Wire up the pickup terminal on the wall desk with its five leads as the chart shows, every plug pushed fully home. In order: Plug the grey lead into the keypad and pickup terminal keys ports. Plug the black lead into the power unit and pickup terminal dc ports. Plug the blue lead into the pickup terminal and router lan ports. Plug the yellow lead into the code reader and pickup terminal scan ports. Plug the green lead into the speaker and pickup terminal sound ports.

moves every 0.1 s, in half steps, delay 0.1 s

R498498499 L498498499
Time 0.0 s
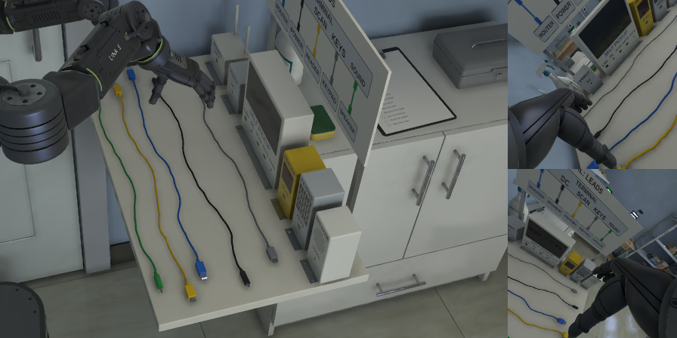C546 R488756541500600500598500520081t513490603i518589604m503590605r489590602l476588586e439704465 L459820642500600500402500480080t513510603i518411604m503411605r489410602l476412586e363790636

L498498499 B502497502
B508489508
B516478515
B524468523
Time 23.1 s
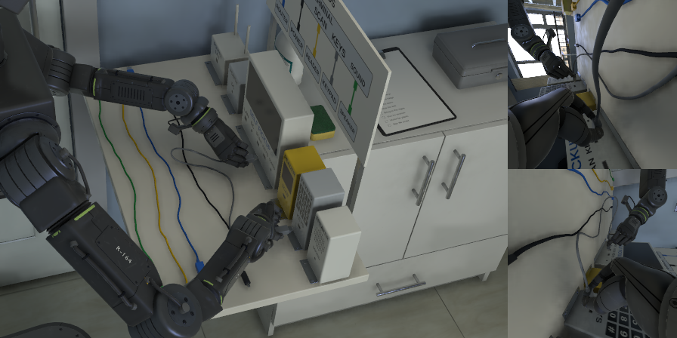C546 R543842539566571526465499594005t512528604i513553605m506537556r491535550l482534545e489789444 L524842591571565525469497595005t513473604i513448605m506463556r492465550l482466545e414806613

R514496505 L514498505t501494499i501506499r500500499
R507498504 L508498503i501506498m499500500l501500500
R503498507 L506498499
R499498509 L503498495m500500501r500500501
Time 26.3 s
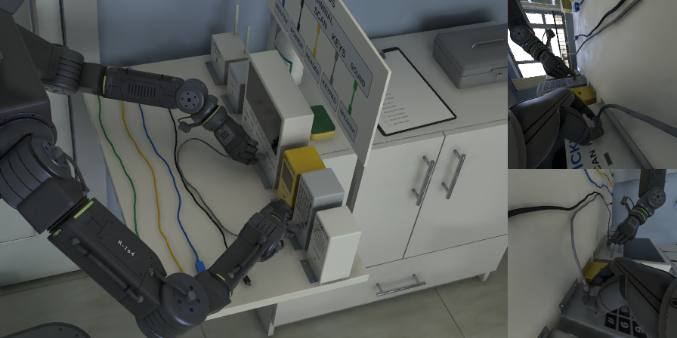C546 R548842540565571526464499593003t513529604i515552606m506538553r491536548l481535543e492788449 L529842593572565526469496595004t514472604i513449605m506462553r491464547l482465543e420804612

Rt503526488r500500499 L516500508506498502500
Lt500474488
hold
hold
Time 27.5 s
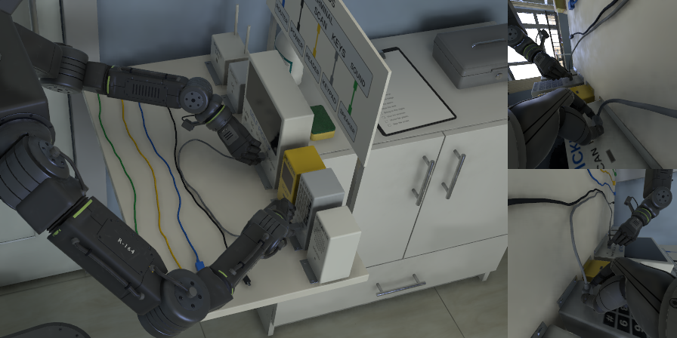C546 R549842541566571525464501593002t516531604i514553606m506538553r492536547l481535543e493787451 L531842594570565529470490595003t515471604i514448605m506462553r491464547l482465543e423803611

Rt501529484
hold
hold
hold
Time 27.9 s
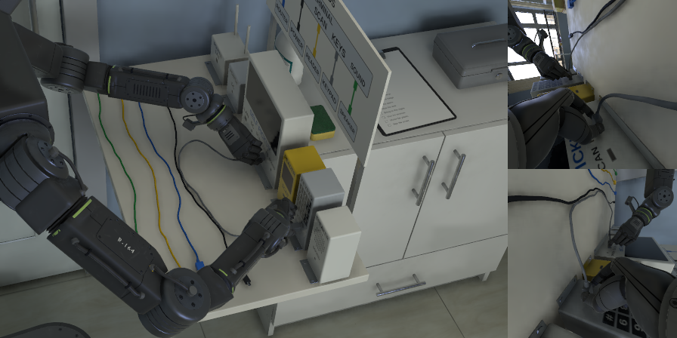C546 R550842541566571524464502593002t518532603i513555606m506538553r492536547l481535543e493787451 L531842594570565530470489595002t517469603i513446605m506462553r491464547l482465543e423803611

R516504501t499522490i504472488 L512504508t499478490i504526488
R509502501t499508497i501490497 L507502504t499492497i501510497
R502502501t500499500i499500500 L501500503t500501500i500499500
R494498498t500498500i500501500 L494496498
R479482495t499498500i500501500 L481478492t500502500i500499500
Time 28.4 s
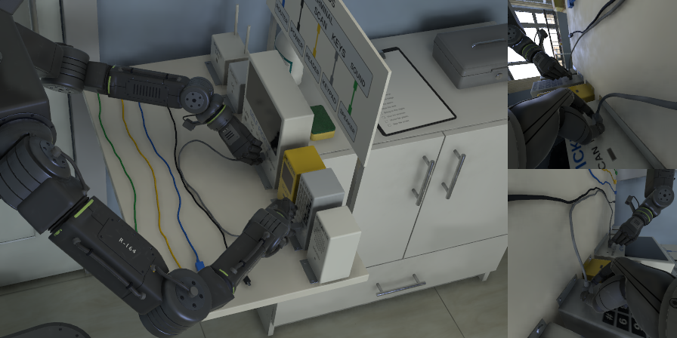C546 R550842541566571524464502593003t518532603i513557606m506538553r492536547l481535543e493787450 L531842594570564530469489595003t518470603i513445606m506462553r491464547l482465543e423803611

R463460487t499498500i500501500 L460456487t500502500i500499500
R449444480500502500500t499493500i500504499m500500501r500499501l500500501 L439440497498494499500t499507500i500496499m500500501r500501501l500500501
R445442475500506500500t497490501m500499504l500500502 L423440518498486499500t497509501i500496500m500501505
R448458474500518500500t497492501i500502499m500500505r500498505l500499503 L416458552498476499500t496508501i499498500m500500505r500502505l501502504e417512526
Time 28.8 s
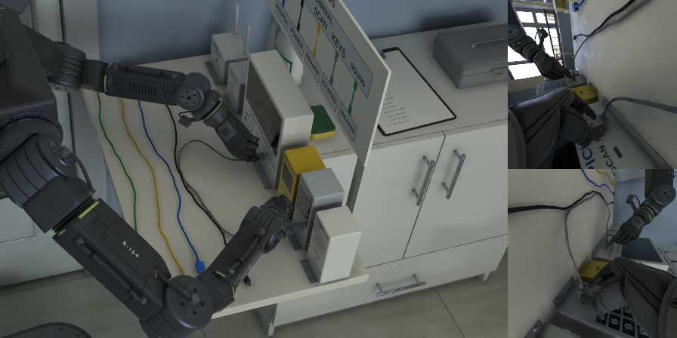C546 R547838539566571523465502594008t517528603i513558606m506538553r492536547l481535543e491786445 L528837593570565531468489594008t518473603i513442606m506462553r491464547l482465543e418804614

R456474475500530500500t496495501m500500505r500499503l501498505 L411478582497466498500m500500505r500501503l500501503
R460488473500540500500i499499500m499500505r500499506 L409494602497460498500t498502500m500500505r500501506l501501505
R463494470501546498500l500500502 L405500612497456498500t498501500
R462496467501548498500m500499503r500500504l500500501 L404500613497454498500r500500504l501501502
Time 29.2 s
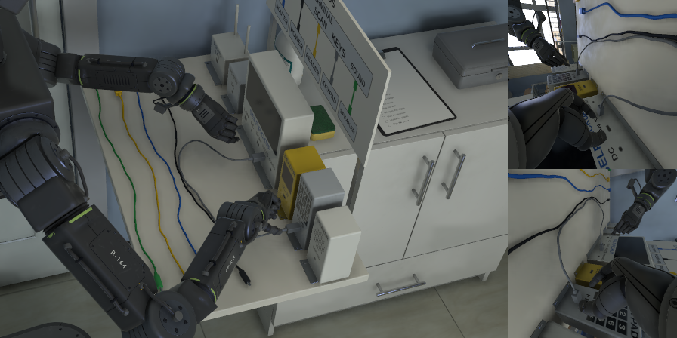C546 R540832535568571517474502596017t514520604i513560605m506538559r492534551l482533547e485789440 L516832601566564538457491590016t514480604i512440606m506463558r491466551l482467546e403806618

R461498464501548498500i500499500r500500502l500500501 L402500615496454499500l500500501
R463498463501548498500m500500501 L405500615496454499500m499500501l500500501e407496502
R464500464501548498500 L405500615497454498500e413496496
R463500465501548498500 L405502615497454498500e416496492
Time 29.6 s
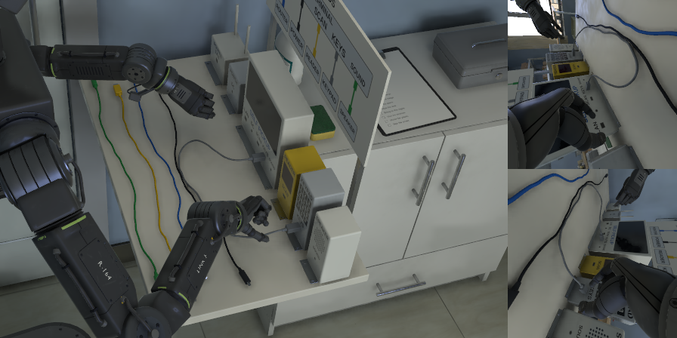C546 R533832529570571497502502600016t513519605i512560605m505536562r492534555l482533549e475797438 L499832622554565553434494575017t513481604i512440606m506463562r491466555l482467549e387805621

R463500465498548499500 L404502616498452499500
R465502469498548499500 L404502616498452499500
R469504471498548499500 L408504611498452499500
R477508480500548500500 L429506587497452498500
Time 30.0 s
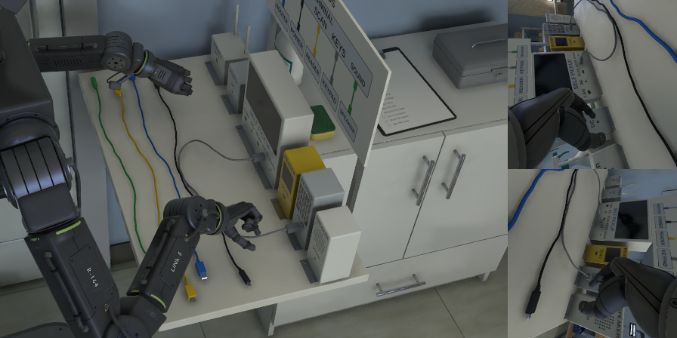C546 R528832523567571480528501596016t513519605i513560605m505537562r492534555l482533549e466804440 L484832640540566563418496557017t512481604i512440606m505463562r491466555l482467550e374804620

R485508487500548500500 L452508560496450499500
R490510493500548500500 L471510536496448499500
R495510497498548499500e465542573 L481510524496446499500
R494512498498546499500e454544582 L486510517497446498500
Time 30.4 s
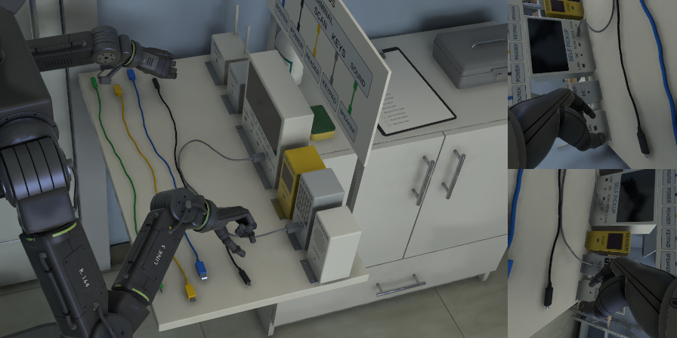C546 R525833520560571463552500586016t513519605i513560605m505537562r492534555l482533549e460811447 L474833652524568570406498534017t512481604i512440606m505463562r491466555l482467550e371807614

R496510499500546500500e445544591 L487510515497446498500
R493512500500546500500e437542600 L487512515496446499500
R496512499500546500500e430536607 L489512517496448499500
R496512499498540499500e433526602 L490512515496452499500
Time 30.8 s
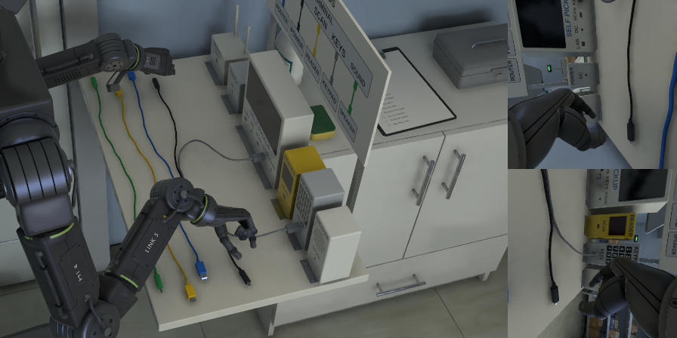C546 R524835519549571449572500569016t513519605i513560605m505537562r492534555l482533549e452818460 L471835656504569572400500505017t512481604i512440606m505463562r491466555l482467550e378815602

R496510499497534501500e445516588 L492508512498460499500
R496508499497522501500e459508564 L494506505498472499500
Re472504544 L496502502500484500500
R497500501500504500500
